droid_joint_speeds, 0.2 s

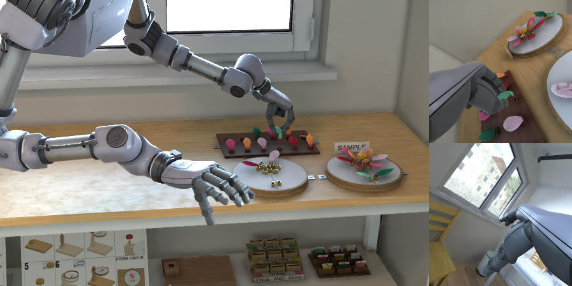R joints -32 2 134 137 29 -134, 406 -235 252, 67 -20 -71, 67 -25 70, 96, tips 15 -12 123, 26 105 124, 5 106 125, -16 106 122, -40 102 103. L joints -17 41 86 15 -40 39, 376 588 84, -3 7 -100, -89 -45 0, 15, tips 15 -33 124, 22 -63 125, 5 -62 125, -12 -41 57, -27 -38 53. Torso joints 652. Base. Camera 668 -1424 930, -22 89 -41, 97 25 2

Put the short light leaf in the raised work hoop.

[0.00, 0.00, 0.00, 0.00, 0.00, 0.00, 0.00, 0.000, 0.000, 0.000, 0.000, 0.000, 0.000, 0.000, 0.000, 0.000, 0.000, 0.000, 0.000, 0.000, 0.000, 0.000, 0.15, -0.59, 0.52, -1.06, -1.16, 0.97, 1.00, 0.000, 0.000, 0.000, 0.000, 0.000, 0.000, 0.000, 0.000, 0.000, 0.000, 0.000, 0.000, 0.000, 0.000, 0.000, 0.000, 0.000, 0.000, 0.00]
